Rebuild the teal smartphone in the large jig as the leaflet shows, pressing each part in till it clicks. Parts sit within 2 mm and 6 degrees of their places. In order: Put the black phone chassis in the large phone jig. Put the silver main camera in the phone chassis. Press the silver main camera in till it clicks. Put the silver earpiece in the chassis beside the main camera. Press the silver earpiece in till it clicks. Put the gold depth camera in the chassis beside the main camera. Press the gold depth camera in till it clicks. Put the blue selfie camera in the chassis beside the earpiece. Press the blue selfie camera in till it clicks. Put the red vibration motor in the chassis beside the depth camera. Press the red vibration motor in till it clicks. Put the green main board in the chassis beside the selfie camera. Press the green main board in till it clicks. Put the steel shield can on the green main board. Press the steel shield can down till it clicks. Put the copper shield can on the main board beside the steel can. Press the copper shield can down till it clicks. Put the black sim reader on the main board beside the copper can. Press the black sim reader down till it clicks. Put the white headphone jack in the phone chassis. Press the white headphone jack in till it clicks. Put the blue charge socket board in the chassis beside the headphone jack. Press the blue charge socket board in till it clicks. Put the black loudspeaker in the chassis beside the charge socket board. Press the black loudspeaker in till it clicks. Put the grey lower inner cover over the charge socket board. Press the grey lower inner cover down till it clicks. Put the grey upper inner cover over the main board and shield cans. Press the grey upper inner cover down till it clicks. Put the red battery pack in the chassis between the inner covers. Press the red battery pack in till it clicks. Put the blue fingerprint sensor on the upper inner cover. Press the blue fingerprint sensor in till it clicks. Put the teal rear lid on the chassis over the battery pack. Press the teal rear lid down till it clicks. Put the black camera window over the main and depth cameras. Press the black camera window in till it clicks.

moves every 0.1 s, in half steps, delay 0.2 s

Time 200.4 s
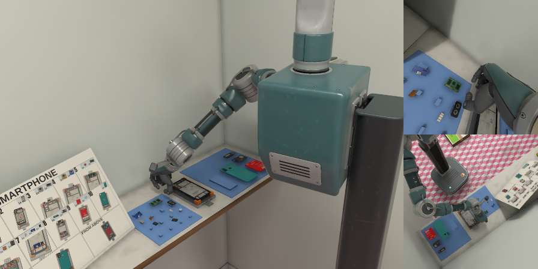C525 R452689534500600499430500571017t517525606i517570608m506544574r490540566l479539560e534592538

R492520487
R499512492
hold
R501500496
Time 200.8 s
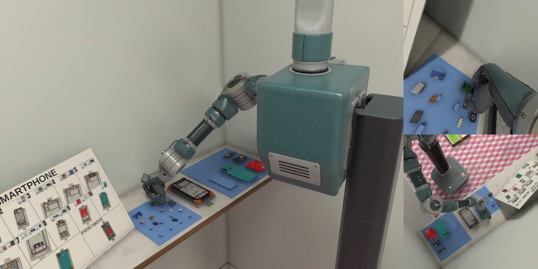C525 R449693530499600500430499571017t517525606i517570608m506544574r490540566l479539560e530596534

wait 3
R500504498
R500510498
R502512498
R502510498
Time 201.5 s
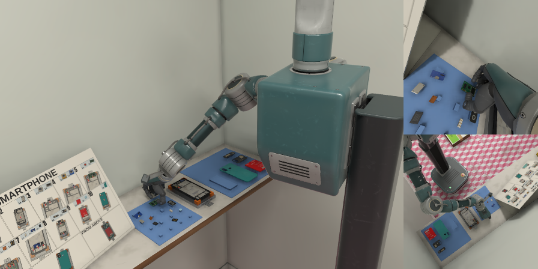C525 R449694530499600500430499571017t517525606i517570608m506544574r490540566l479539560e530596534

R500504498
hold
hold
hold
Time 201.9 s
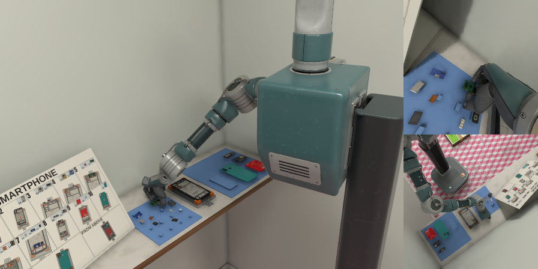C525 R449696530499600500430499571017t517525606i517570608m506544574r490540566l479539560e530597533

Rt500503500i500497500
Rt501505500i501495500
Ri501495500
Ri501495500
Rt500499499i500499499r500500499
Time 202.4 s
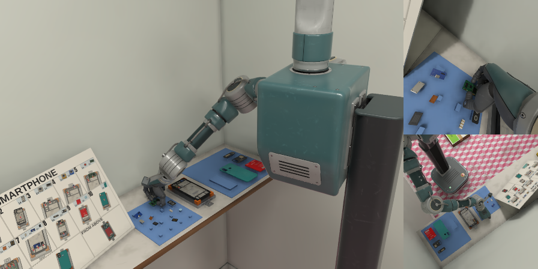C525 R449695530499600500430499571012t517528607i518566608m506544574r490540566l479539560e530597533

Rt500501498i500497498m500500498r500500497l500500498
Ri500497498m500500497
Rt500504499i501496499m500500497r500500497l501500497
Rm500500497r500500497
Rm500500497r500500497l501501498
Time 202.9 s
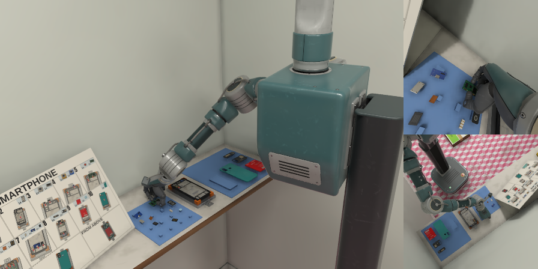C525 R449696530499600500430499571012t518528606i517565607m506544572r490540564l479539558e530597533

Rm500500497r500500497l500500498
Rm500500497r500500497l500500498
R501496496
R501488496m500500497r499501498l500501498
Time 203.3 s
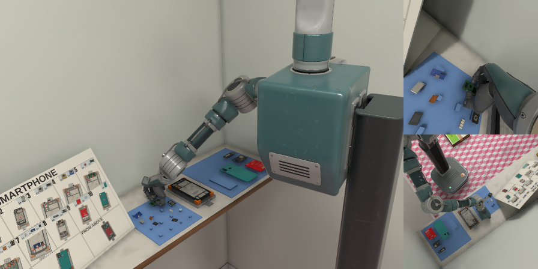C525 R449695530499600500430499571012t518528606i518565608m506544568r491540560l479540555e530597533

R506472503
R516458513
R535458532e535464534
R556470554m500501499r500502499l500501499e552468539
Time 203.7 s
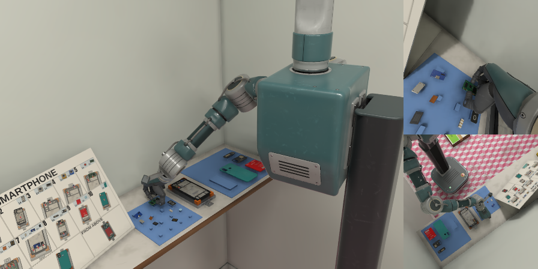C525 R449692530499600500430499571011t518528606i518565608m506544565r490541558l479541553e532594536

R572484568e568472541
R579494576e577478539
R574500569e568488529
R563504559e559490522
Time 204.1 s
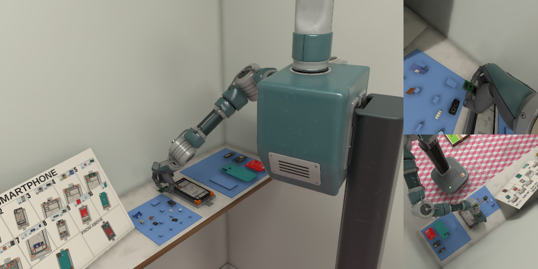C525 R461687541499600500430499571012t518528606i518565608m506545564r490542557l478541552e545589544

R548510542498500498500
R532516527
R516514513
hold
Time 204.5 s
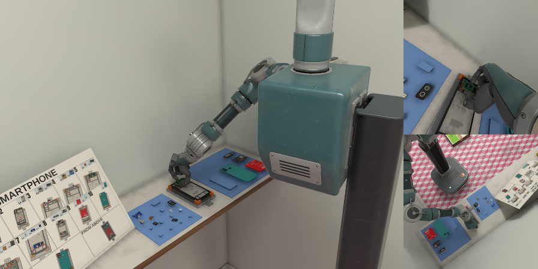C525 R473688553499600499430500571012t518528606i518565608m506545564r490543557l478542552e554587547

hold
R500498498
hold
hold
hold
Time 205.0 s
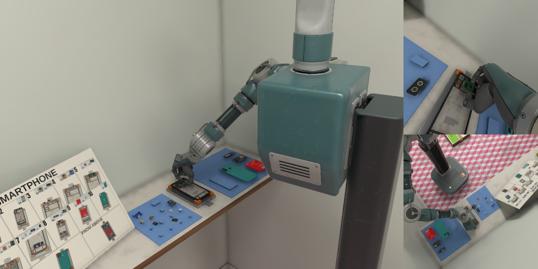C525 R474690554500600499430500571012t518528606i518565608m506545564r490543557l478542552e554588547

R501502496499498506500
R501504496498496512500
R505506497
R502502498
hold
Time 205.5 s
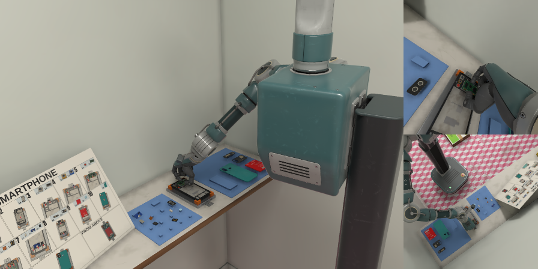C525 R474691554495600498429498570012t518528606i518565608m506545564r490543557l478542552e557590547

hold
R501500496
hold
hold
hold
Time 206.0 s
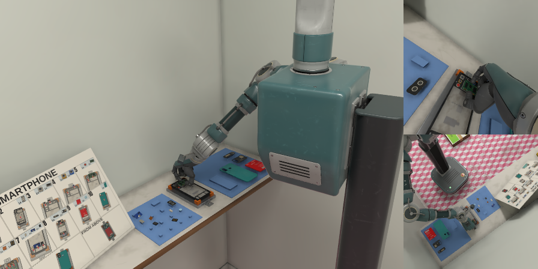C525 R474691554495600498429497570012t518528606i518565608m506545564r490543557l478542552e557590547

Rt500501499i500498499
Rt500499500i500499500
Ri500501500
Rt500498500i500502500
Rt500498500i500504500m500500501
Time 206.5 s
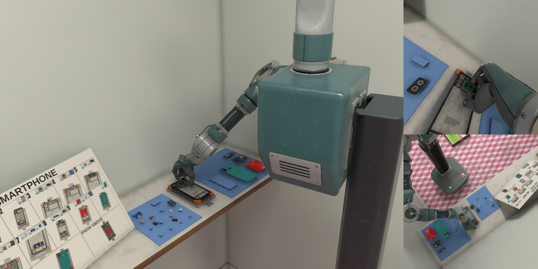C525 R474691554495600498429497570013t518527606i518565608m506545564r490543557l478542552e557590547

Rm500499503r500499502l500499502
Rt499499500i499501500m500499506r500498504l500498504
Rm500500506r500497504l500500503
R500498498m500500504r500498503l500500503
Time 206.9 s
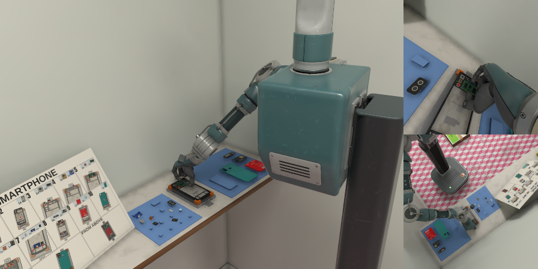C525 R474691554495600498429497570016t518525606i518569608m506544567r490541559l478540554e557590547

Rm500500503r500500502
R500494498m500499503r500500502
R501488496r500500502l501500502
R501486496r500500502
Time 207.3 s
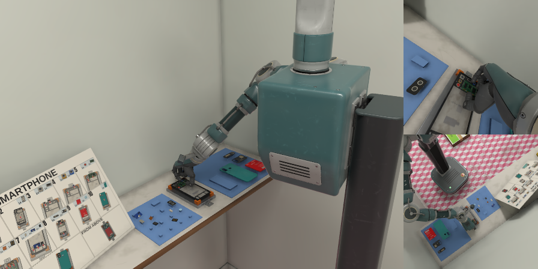C525 R474691554495600498429497570016t517525606i517568608m506544572r490540563l478540557e557590547

Rm500500501r500500502
Rl500499501
Rr500501501
hold
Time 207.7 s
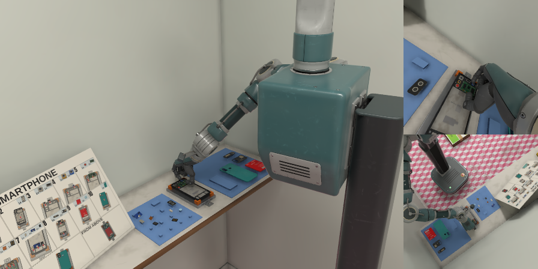C525 R474689554495600498429497570016t517525606i517568608m506543574r490540565l478539559e558589547

hold
R488502510501502496500
R478506523503502492500
R476506522503502492500
R486506510
R496506501
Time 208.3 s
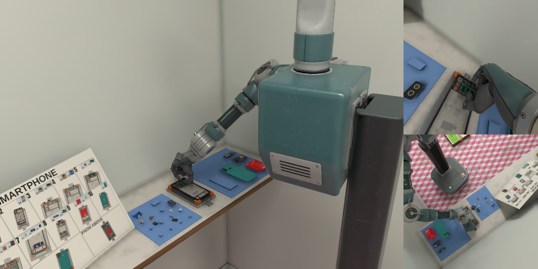C525 R471690557498600499429499571016t517525606i517568608m506543574r490541566l478539559e553589546

R502508498e488502496
R505516497
R505524495
R507530493
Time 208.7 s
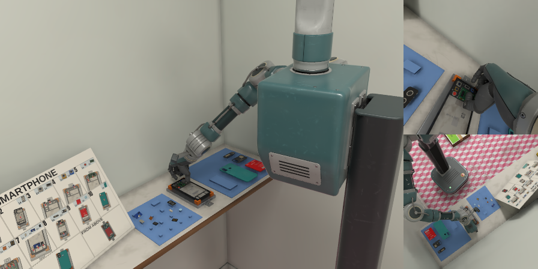C525 R470691558499600499430499571015t517525606i517568608m506543574r490541566l478539559e551589545

R507530495
R507528497500500498500t501498503
Rt501497504
R504526499t502497506
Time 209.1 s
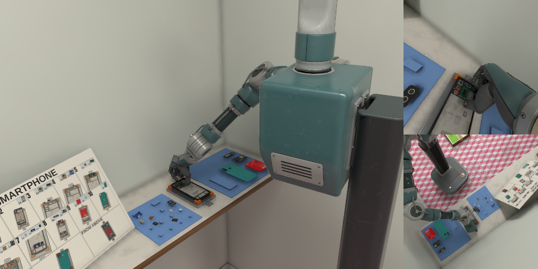C525 R470693557499600499430500571013t516528602i517568608m506543574r490541566l478539559e550590545

Rt502496506
Rt502495507
R504516499t501500505i500497499
R504496499t501500503i501496498m500500499l501500500
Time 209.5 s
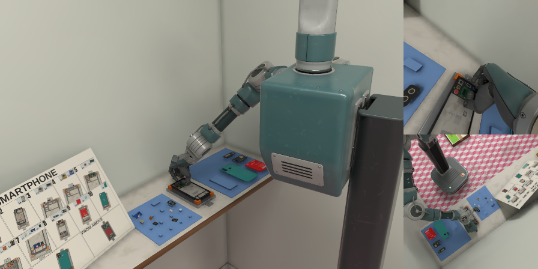C525 R471693557499600499430500571013t516528602i517568608m506543574r490541566l478539559e550590545

R498482488t501506501i502491496m500500497r500500497l501500498
R487472468t501512497i502487494
R470470436t501513496i502487495m500500497r500500497l501500497e479490494
R458480410t500495503i499506504m500500502r500500502l500500502e456500485
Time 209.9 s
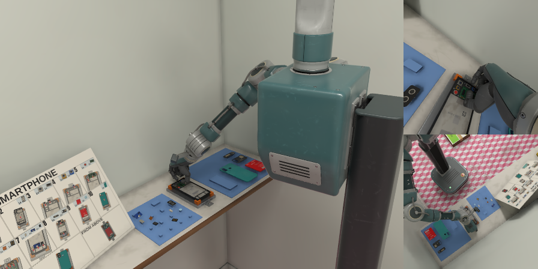C525 R469690556500600499430501571003t518534604i519559604m506543572r490540563l479539558e551589546

R446492396r500500502l500500502e437512474
R442498393e434520467
R442498393m500500501r500500501l500500501e433520463
R444498394t500499500r500500501e432520459
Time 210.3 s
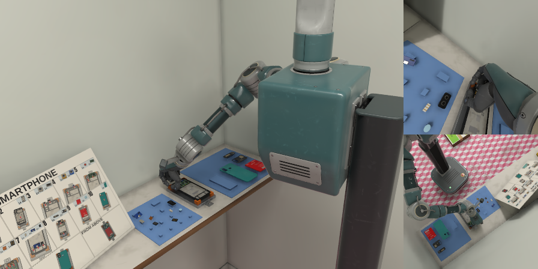C525 R459688537499600500430500571009t518530607i518564608m507543573r490540565l479539559e540590541

R445500392e431522452
R442500393e432522446
R447504400e436524443
R455512414e446524445
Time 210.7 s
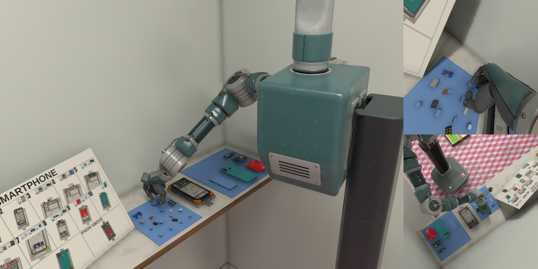C525 R448688516499600499430500571010t518529607i518565608m507543574r490540566l479539559e527594532

R469522438e461526453
R481526465
R494522485
R499512494
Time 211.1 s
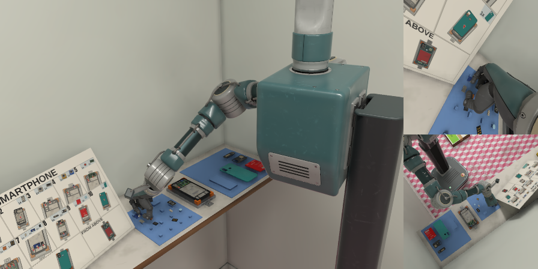C525 R441692503500600499430500571010t518529607i518565608m507543574r490540566l479539559e518599523

hold
hold
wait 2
R500504498
R500510498
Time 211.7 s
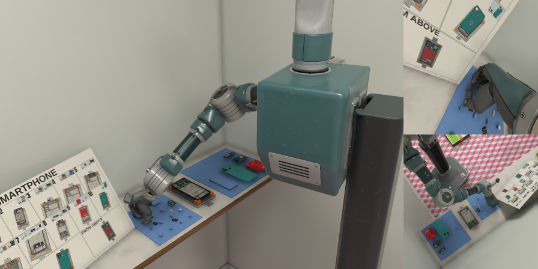C525 R441693503500600499430500571010t518529607i518565608m507543574r490540566l479539559e518600522

R500512498
R500510498
hold
hold
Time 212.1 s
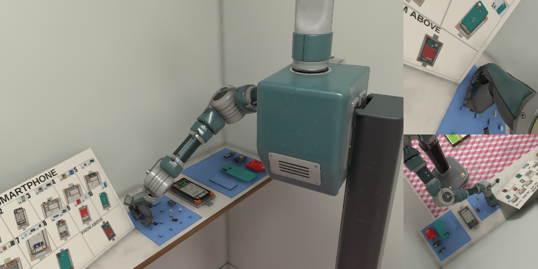C525 R440695503500600499430500571010t518529607i518565608m507543574r490540566l479539559e518601521

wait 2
Rt500503500i500497500
Rt500505500i500495500
Ri501495500
Rt500503500i501495500
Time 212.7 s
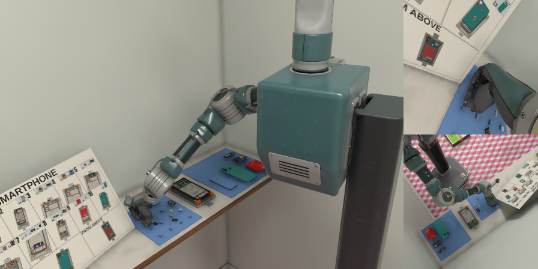C525 R440696503500600499430500571006t518531607i518562608m507543574r490540566l479539559e518601521

Rt500499499i500498499
Rt500502497i500496497m500500498r500500498l500500498
Rm500500497r500500497
Rt501505498i501496498m500500497l501500497
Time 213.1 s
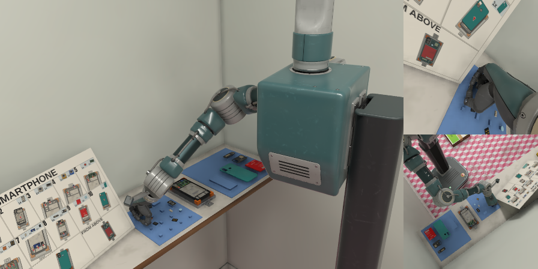C525 R440695503500600499430500571006t517531607i518560608m507543573r490540565l479539559e518601521

Rt500503499m500500497r500500497
Rm500500497r500500497l501501498
Rm500500497l500500498
Rm500500497r500500497l500500498
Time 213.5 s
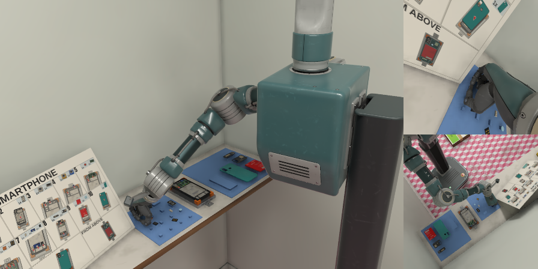C525 R440696503500600499430500571005t518532607i518561608m507543569r490540562l479540556e518601521

R503494496
R503488496m500501498r500501498l500501498
R505474505
R510460516
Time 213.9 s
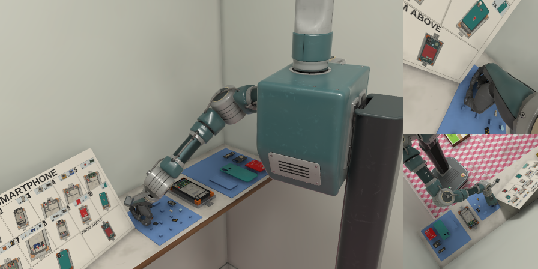C525 R441695503500600499430500571005t518532607i518561608m507543566r490540559l479540554e518601522

R524456538m500501499r499501499l500501499e524464540
R542470564e544464554
R555484584e557470558
R560494591e566478555
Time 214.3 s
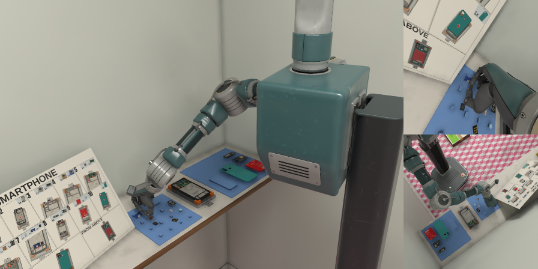C525 R445687510499600500430500571006t518532607i518561608m507545565r490542558l478541552e523595529

R562498593e567480549
R560500591e568482543
R558500591e569480539
R560500591e569482536
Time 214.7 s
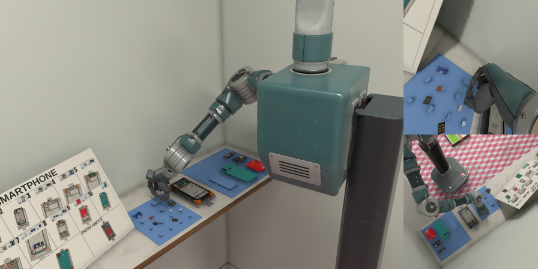C525 R457687529499600499430500571006t518532607i518561608m507545565r490542557l478541552e537590540

R557502586e562486528
R549504575e551490521
R536510554e535496512
R523516534
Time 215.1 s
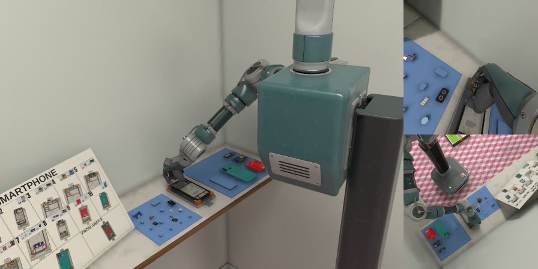C525 R468687546499600499430500571006t518532607i518561608m507545565r490542557l478541552e549588545

R512516514
R505508505
hold
hold
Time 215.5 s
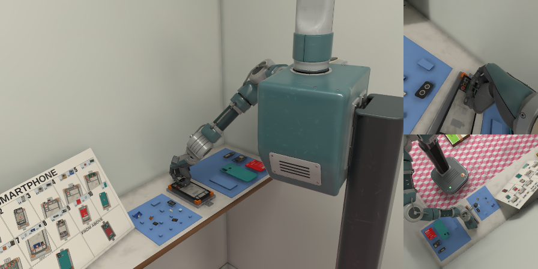C525 R471690551499600499430500571006t518532607i518561608m507545565r490542557l478541552e552589546

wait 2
R501500496500502500500
R501502496500504500500
hold
R500502498
R500502498
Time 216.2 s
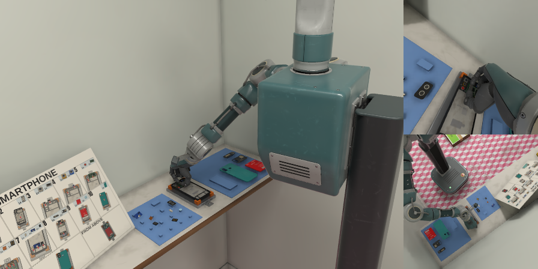C525 R471690551499600499431500572006t518532607i518561608m507545565r490542557l478541552e552589546

hold
hold
hold
Rt500502499i500498499
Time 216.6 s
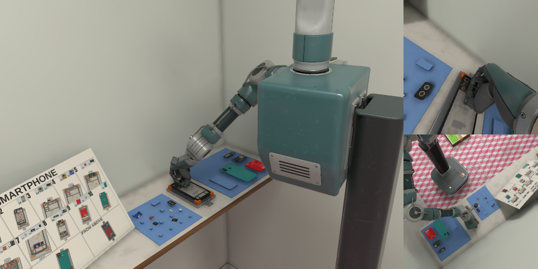C525 R471691551499600499431500572006t518532607i518561608m507545565r490542557l478541552e551589546

Rt500500499i500499500
Rt500499500i500501500
Rt500498500i500502500
Rt500497501i500503500
Rt500499500m500499504r500499503l500498502
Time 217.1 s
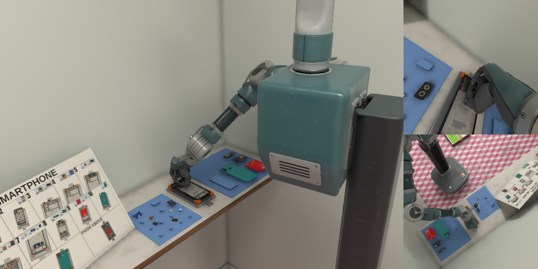C525 R471691551499600499431500572008t518531606i518562608m507545565r490542557l478541552e551589546

Rm500499507r501497503l500499503
Rm500499507r500499506l500500504
R500494498m500500505l501500503
R500488498l500500503
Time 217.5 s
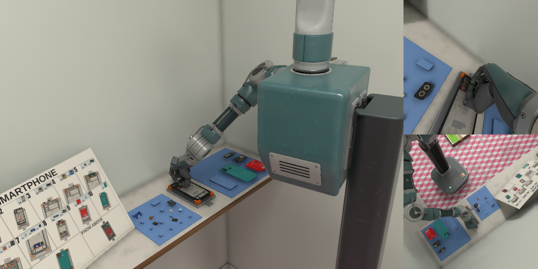C525 R471691551499600499431500572009t518530607i518564608m507544571r490539561l478540555e551589546

R501486496m500500502r500500502
R501492496r500500502
Rt499500500l501500501
hold
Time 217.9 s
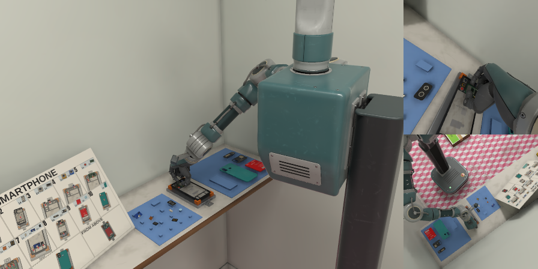C525 R471689551499600499431500572009t518530607i518564608m507544574r490540565l478540558e552588546

Rl501499501
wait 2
R491500509t500497500i499503500
R481504519500498500500
R480506521
R488506510
